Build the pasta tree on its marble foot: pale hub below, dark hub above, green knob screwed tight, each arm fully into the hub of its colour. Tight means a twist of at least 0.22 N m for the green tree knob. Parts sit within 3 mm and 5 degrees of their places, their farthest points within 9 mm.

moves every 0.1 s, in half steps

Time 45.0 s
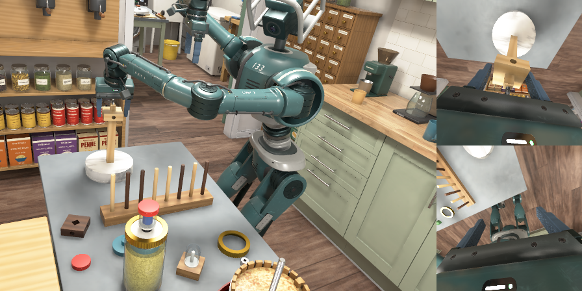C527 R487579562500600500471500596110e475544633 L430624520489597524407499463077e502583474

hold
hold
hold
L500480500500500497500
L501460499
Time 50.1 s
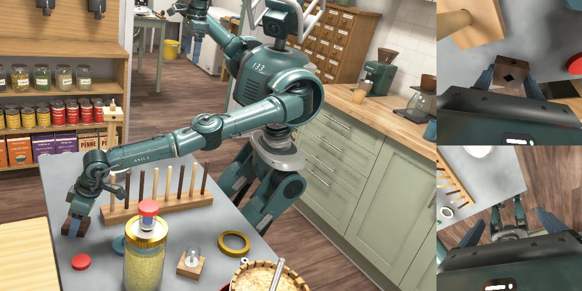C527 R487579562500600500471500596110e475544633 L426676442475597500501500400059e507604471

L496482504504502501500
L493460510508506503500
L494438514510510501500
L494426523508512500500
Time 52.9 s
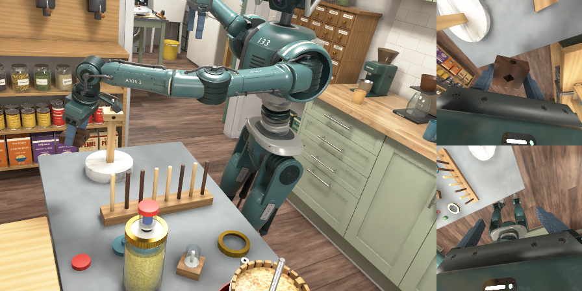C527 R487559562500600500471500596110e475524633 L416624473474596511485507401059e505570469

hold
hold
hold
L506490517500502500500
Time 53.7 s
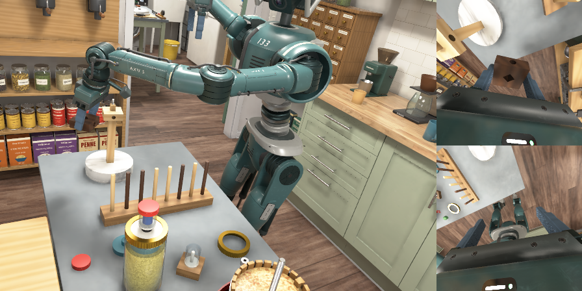C527 R487558562500600500471500596110e475524633 L420616487475596511478505403059e507568466

L524452581497514500500
L524452581497514500500e494474506
L524452581497512500500e491472511
L525454582496512501500e490474516
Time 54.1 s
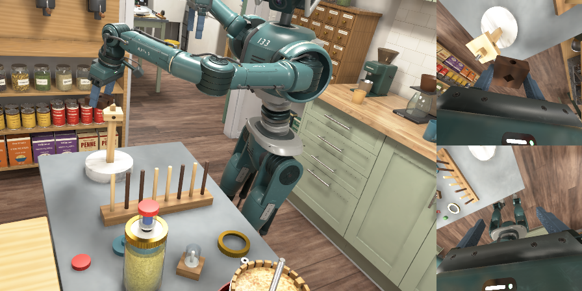C527 R487558562500600500471500596110e475524633 L425605505476596510469502405059e506563467

L527460581494512503500e493476516
L524480572494512503500
L520500559494512503500
L511520531497508503500
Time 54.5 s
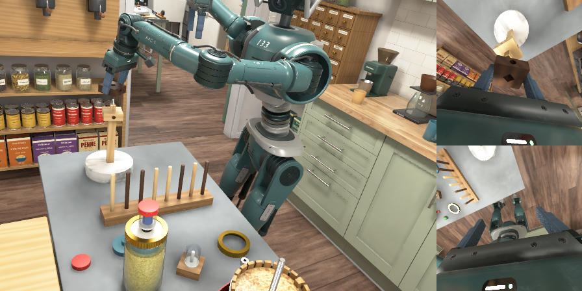C527 R487558562500600500471500596110e476525633 L430602519474596508461497408059e504560471

L504528510
L499520499
hold
hold
hold
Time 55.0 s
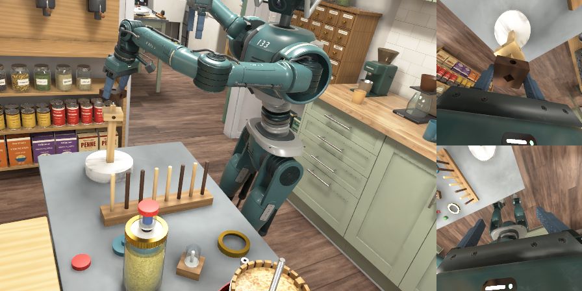C527 R487558562500600500471500596110e475525633 L430606520474596508460497408059e504562470

L500508500501500496500
L501518501504500493500
L501524501
L500524500
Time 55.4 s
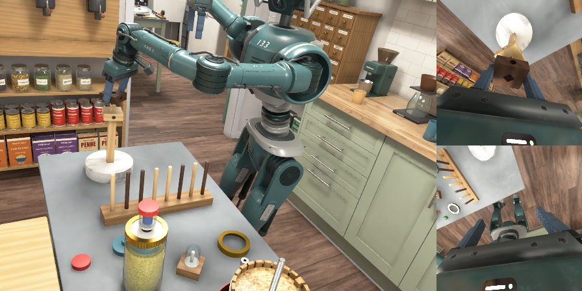C527 R487558562500600500471500596110e475525633 L430609520477597510460500408059e504564471

L501520499
L501514499
L500514500
L500512500
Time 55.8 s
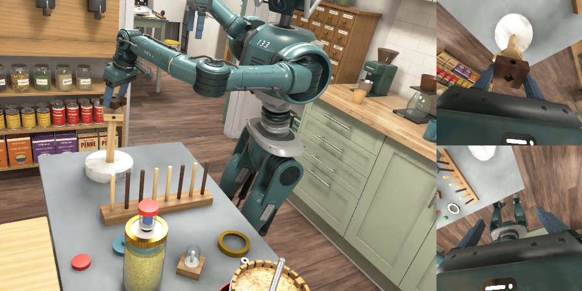C527 R487558562500600500471500596110e475525633 L430613520477597510460500408059e504566471

L500508500
hold
hold
hold
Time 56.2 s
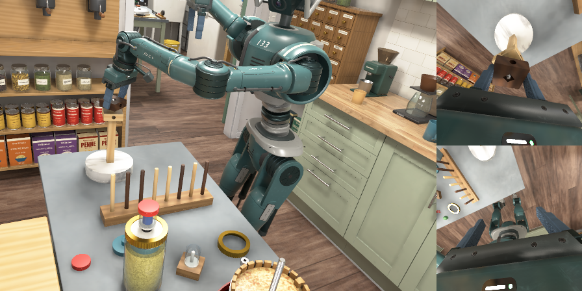C527 R487558562500600500471500596110e475525633 L430614520477597510460500408059e504567471

L501510501
L501520501499500499500
L501520501
L501514501
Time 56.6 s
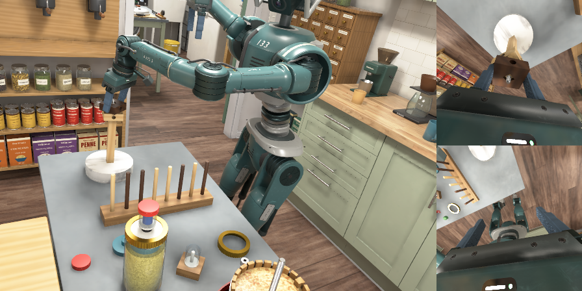C527 R487558561500600500471500596110e475525633 L430618520477597509460499408059e504568471

L501508501
hold
hold
L500500500500500500500
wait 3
L500500500500500500519
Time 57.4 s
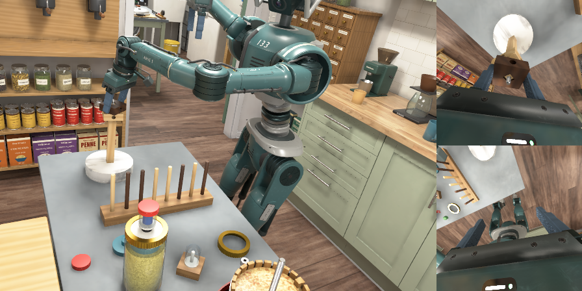C527 R487558562500600500471500596110e475525633 L430618520477597509460499408059e504569471

hold
hold
hold
hold
hold
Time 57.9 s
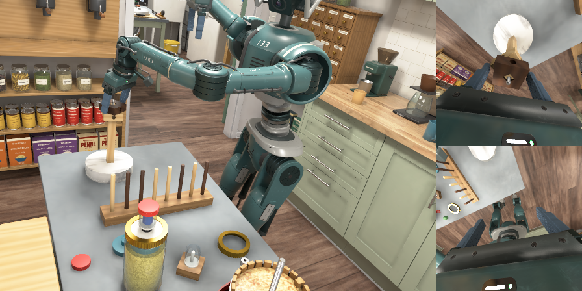C527 R487558562500600500471500596110e475525633 L430618520477597509460499408078e504569471

L500480500501500499500
L504462499503498497500
L514458489503488497500
L530466473504478496500
